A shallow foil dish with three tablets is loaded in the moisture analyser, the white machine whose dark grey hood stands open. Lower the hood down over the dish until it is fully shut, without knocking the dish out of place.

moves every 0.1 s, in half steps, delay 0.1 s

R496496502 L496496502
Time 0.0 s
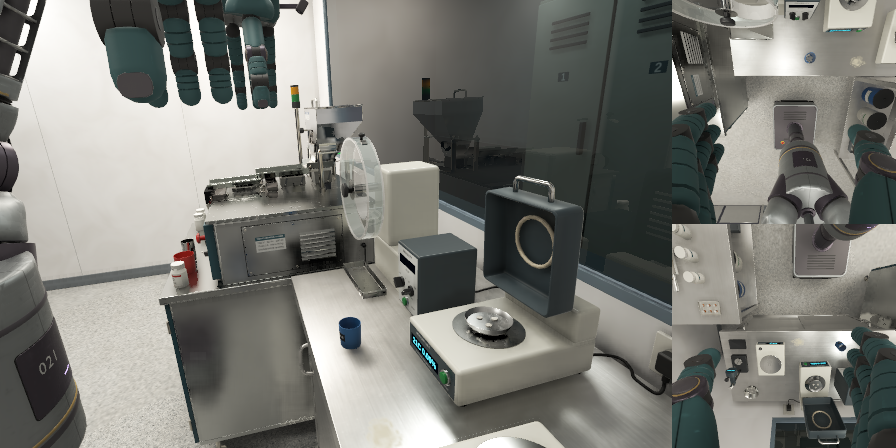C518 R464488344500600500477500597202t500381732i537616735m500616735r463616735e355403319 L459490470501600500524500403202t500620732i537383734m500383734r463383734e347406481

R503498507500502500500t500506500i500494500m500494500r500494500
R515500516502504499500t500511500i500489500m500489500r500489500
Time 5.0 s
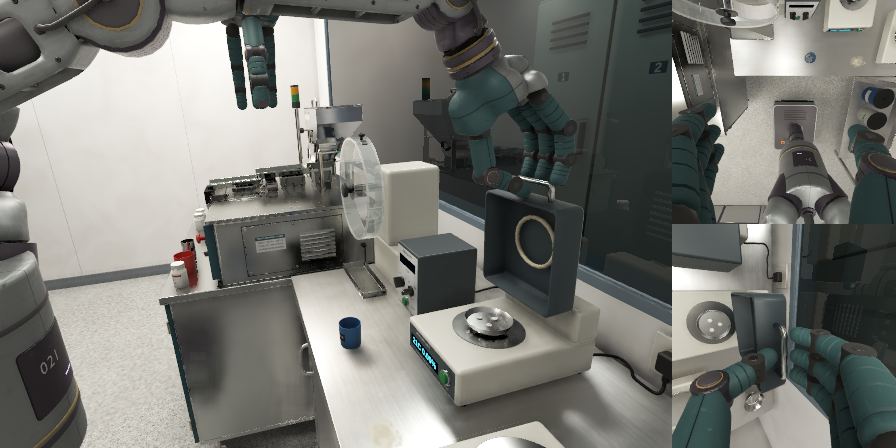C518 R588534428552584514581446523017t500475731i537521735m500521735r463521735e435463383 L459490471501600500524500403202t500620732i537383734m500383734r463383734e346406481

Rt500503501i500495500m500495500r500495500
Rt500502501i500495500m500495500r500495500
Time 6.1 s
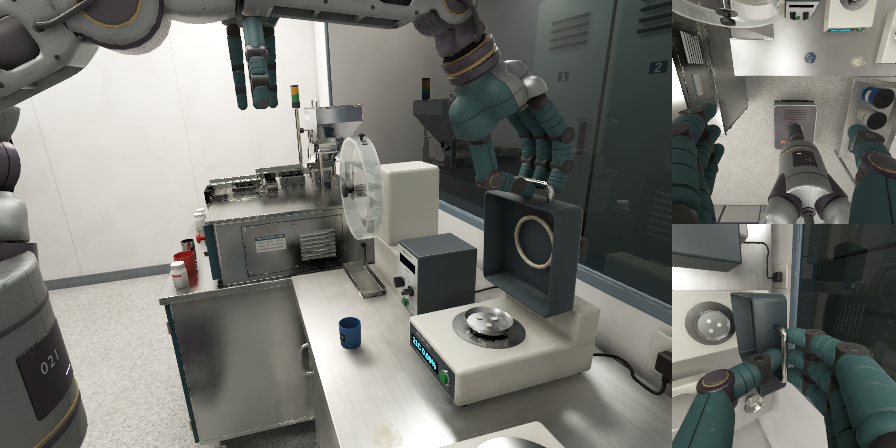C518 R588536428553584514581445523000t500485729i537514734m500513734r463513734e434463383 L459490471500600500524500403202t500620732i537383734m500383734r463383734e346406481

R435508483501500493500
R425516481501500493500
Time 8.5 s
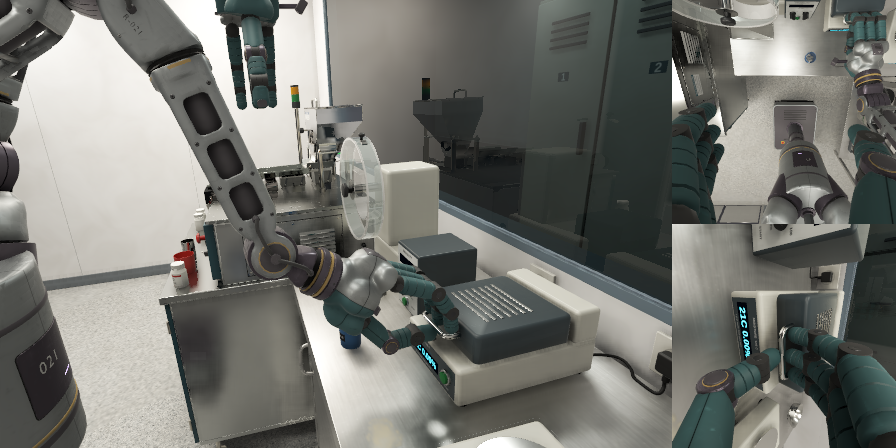C518 R540600415579556522554417515004t500481732i537519735m500513735r463519736e424450390 L459490471501600500524500403202t500620732i537383734m500383734r463383734e346406481

hold
R493518499t500524488
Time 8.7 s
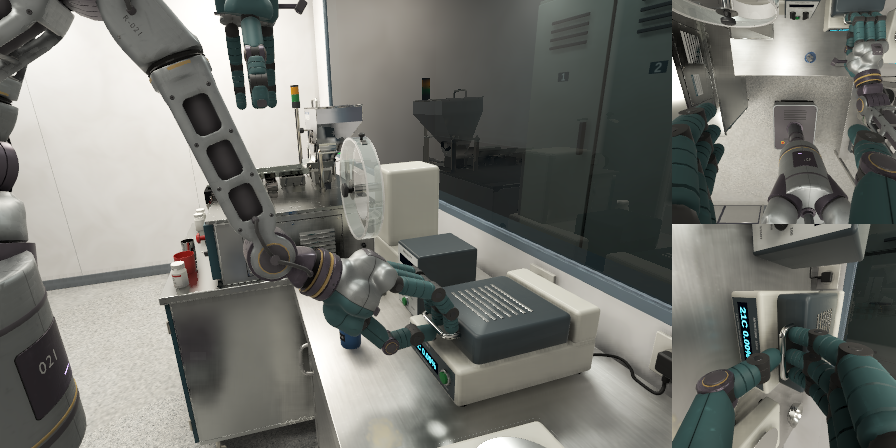C518 R540600415579556522554417515004t500482731i537519736m500514735r463520736e425450390 L458490471501600500524500403202t500620732i537383734m500383734r463383734e346406481

R488510498t500519490i500485494m500490495r500484494
R484502498t500505496i500496497m500501498r500495497
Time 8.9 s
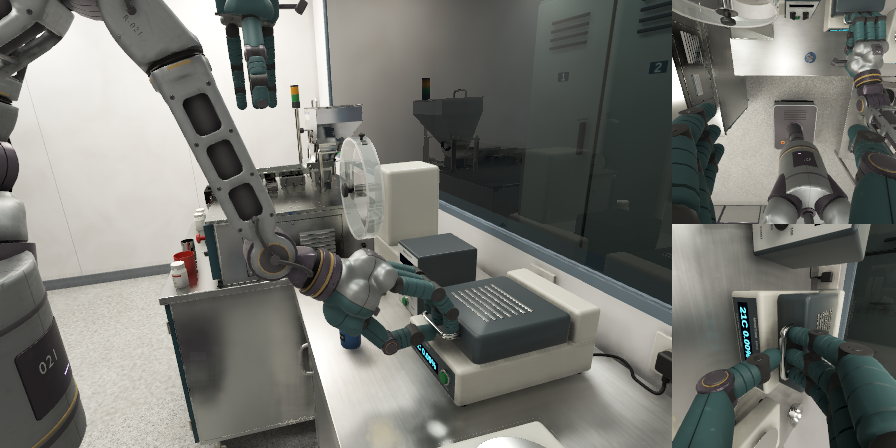C518 R539600415579557522554418515004t500482731i537519736m500514735r463520736e425450390 L459490471501600500524500403202t500620732i537383734m500383734r463383734e346406481

R472494494t500490500i500507498m500511499r500507498
R457486489497500510500t500485502i500509499m500511500r500509499
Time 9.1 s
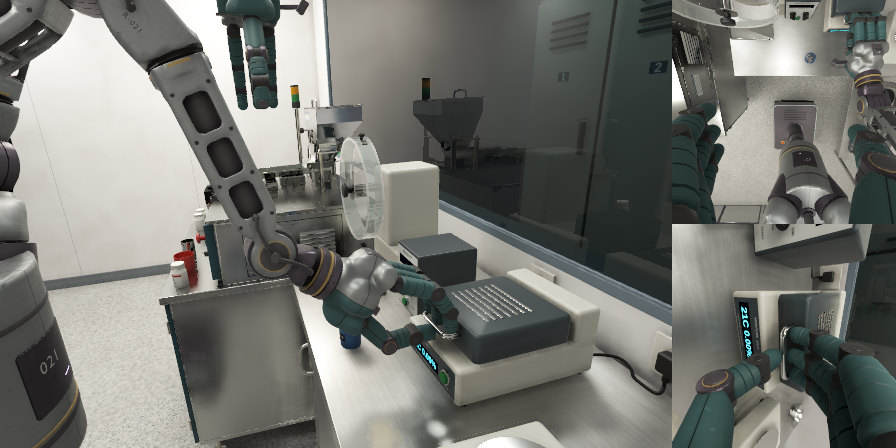C518 R539600414578558522556418516005t500483730i537520735m500517735r463520735e424449389 L459490471501600500524500403202t500620732i537383734m500383734r463383734e346406481

R448474484497500510500t500483503i500512500m500513500r500512500
R448458484496500510500t500490502i500507501m500509501r500507501
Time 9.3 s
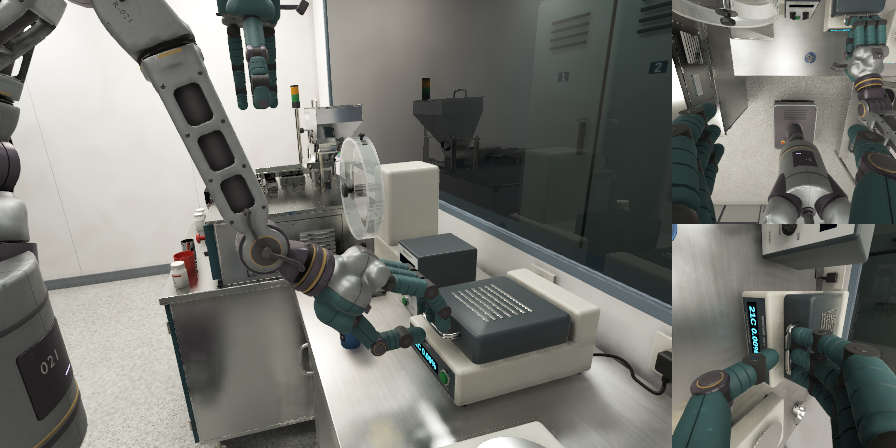C518 R534599413577560522558420516022t500474731i537526734m500524734r463526734e422446389 L459490471500600500524500403202t500620732i537383734m500383734r463383734e346406481

R446440485495500515500t500496500i500502500m500504500r500502500
R449426486495500519500t500499500
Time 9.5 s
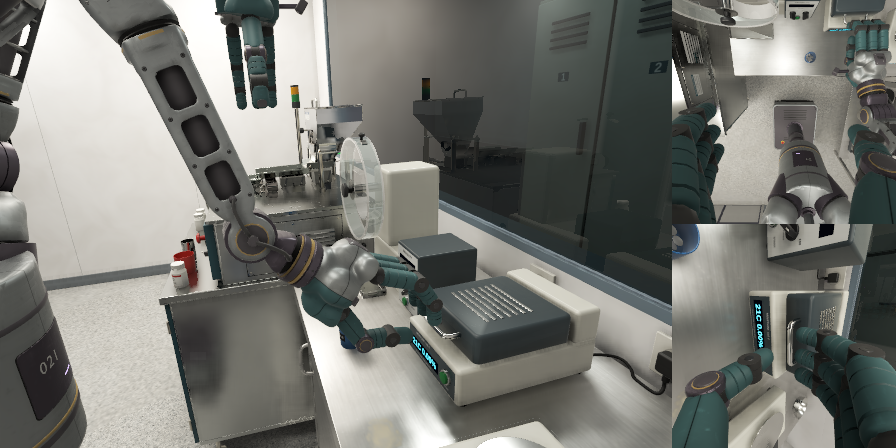C518 R528595412575563521560422517034t500468732i537530734m500530735r463531735e419441387 L459490471501600500524500403202t500620732i537383734m500383734r463383734e346406481

R455412486493500525500
R463406489492500527500
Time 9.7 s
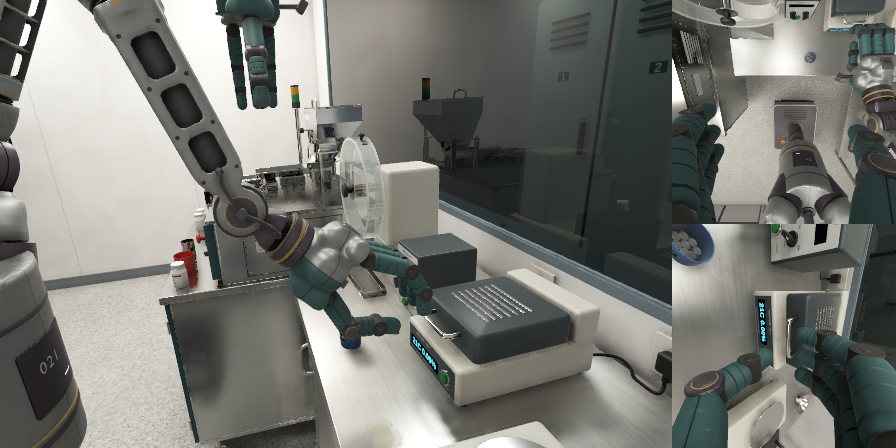C518 R523588410571568520565427518034t500467732i537530734m500530734r463530735e412432383 L459490471500600500524500403202t500620732i537383734m500383734r463383734e346406481

R474408493493500526500
R481420495495500524500
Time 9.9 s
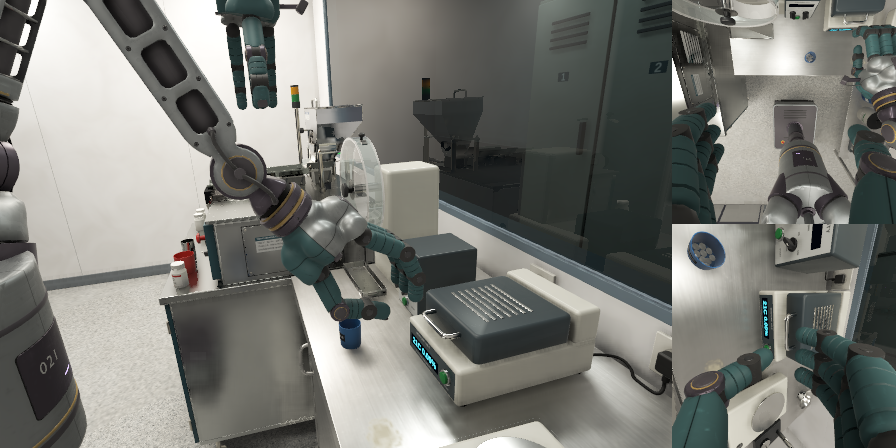C518 R519579409564575518572433521034t500467732i537530734m500530734r463530735e404423378 L459490471500600500524500403202t500620732i537383734m500383734r463383734e347406481

R490440496494500517500
R495460498496500510500
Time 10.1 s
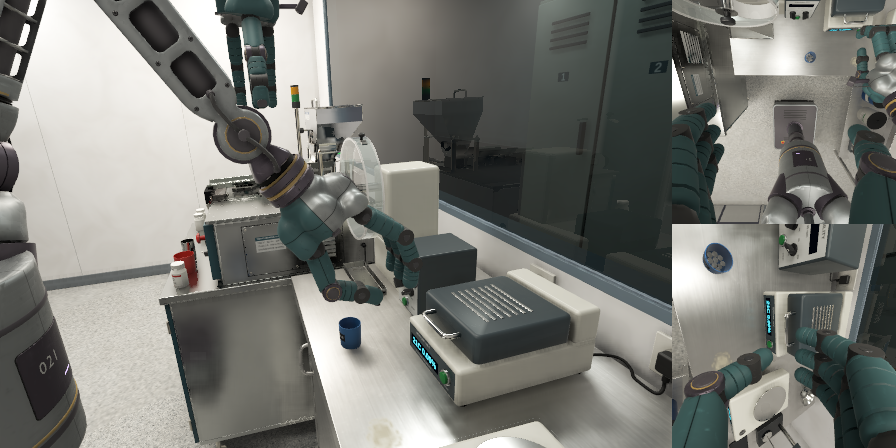C518 R517572408558580517577440522034t500467732i537530734m500530734r463530735e398418374 L459490471500600500524500403202t500620732i537383734m500383734r463383734e347406481

R497480499498500505500
R499490498
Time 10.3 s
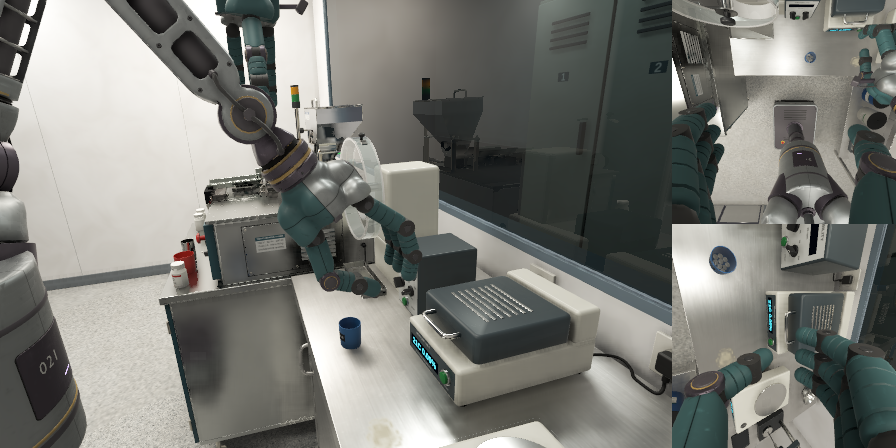C518 R516569408555582516579442523034t500467732i537530734m500530734r463530735e395416373 L459490471500600500524500403202t500620732i537383734m500383734r463383734e347406481

hold
hold
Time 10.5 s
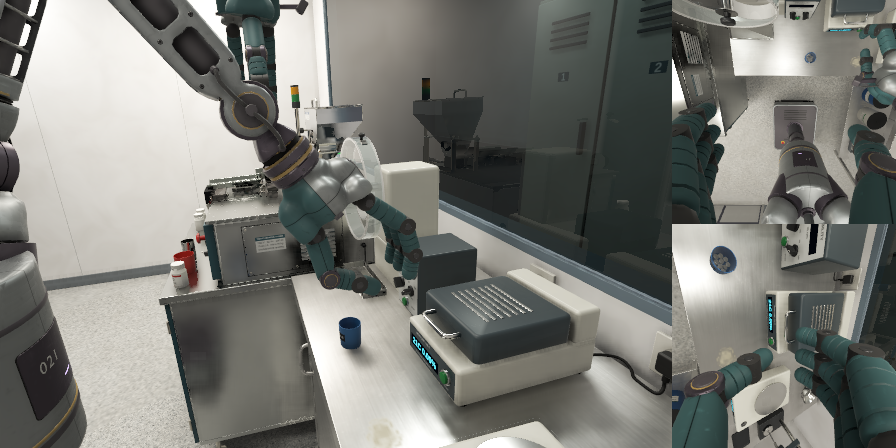C518 R517568408555582516579443523034t500467732i537530734m500530734r463530735e395416373 L459490471501600500524500403202t500620732i537383734m500383734r463383734e346406481

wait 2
R497494499
hold
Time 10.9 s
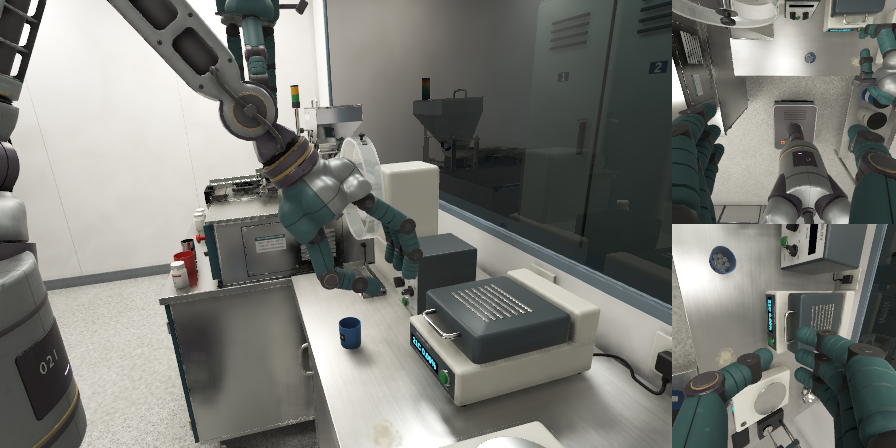C518 R517568408555582516579443523034t500467732i537530734m500530734r463530735e395416373 L459490471501600500524500403202t500620732i537383734m500383734r463383734e346406481

hold
hold
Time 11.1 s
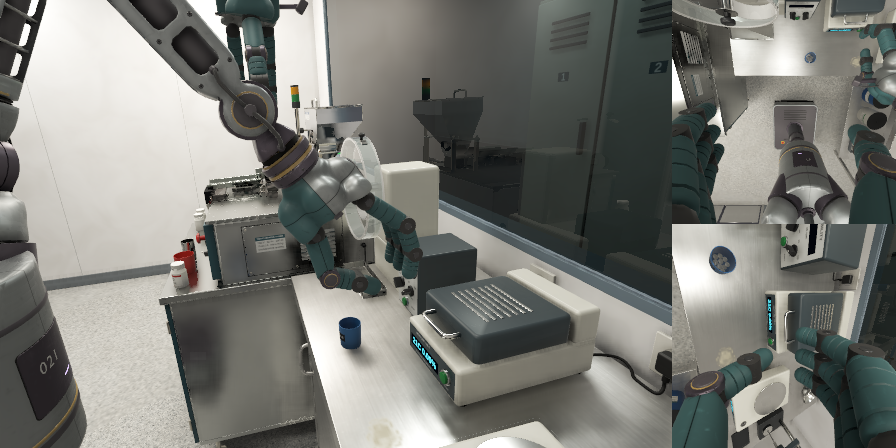C518 R517568408555582516579443523034t500467732i537530734m500530734r463530735e395415373 L459490471501600500524500403202t500620732i537383734m500383734r463383734e346406481

hold
hold
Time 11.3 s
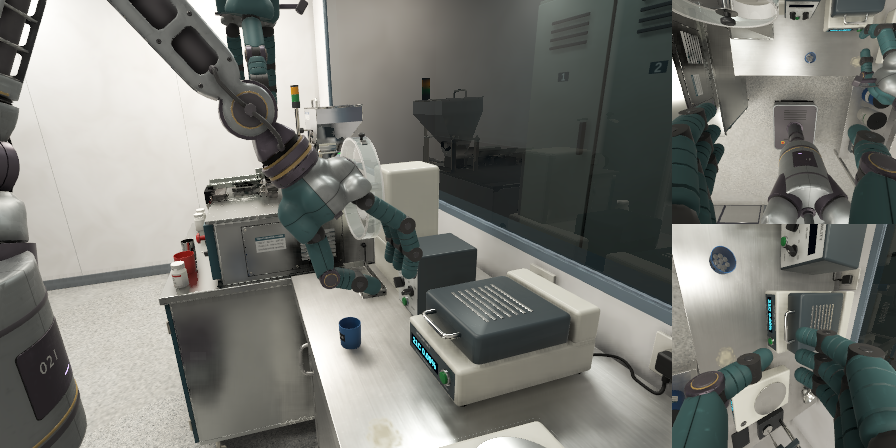C518 R517568408555582516579443523034t500467732i537530734m500530734r463530735e395415373 L459490471501600500524500403202t500620732i537383734m500383734r463383734e346406481

hold
hold
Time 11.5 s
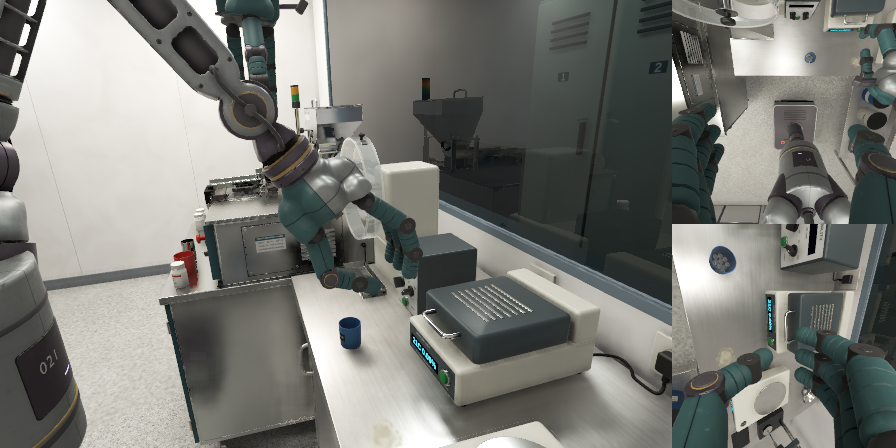C518 R517568408555582516579443523034t500467732i537530734m500530734r463530735e395415373 L459490471501600500524500403202t500620732i537383734m500383734r463383734e346406481

hold
hold
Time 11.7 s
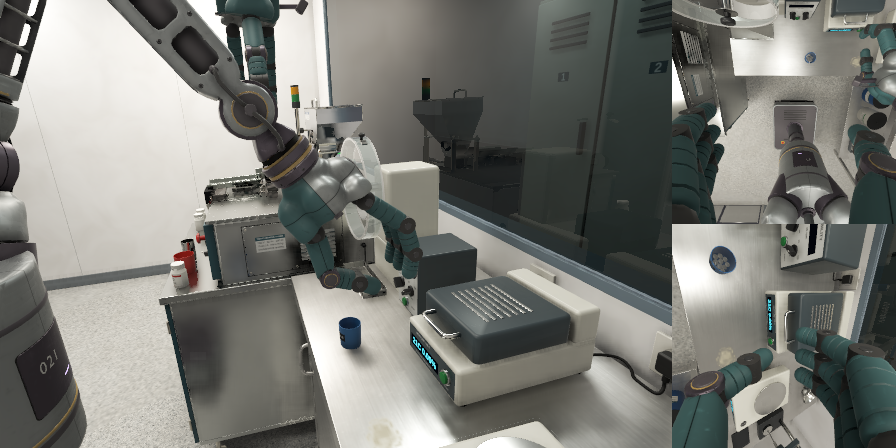C518 R517568408555582516579443523034t500467732i537530734m500530734r463530735e395415373 L459490471501600500524500403202t500620732i537383734m500383734r463383734e346406481

hold
hold
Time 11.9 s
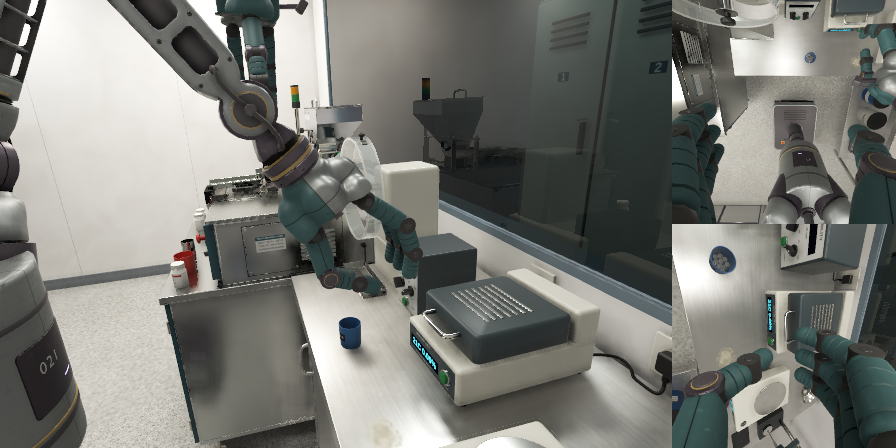C518 R517568408555582516579443523034t500467732i537530734m500530734r463530735e395415373 L459490471501600500524500403202t500620732i537383734m500383734r463383734e346406481

done
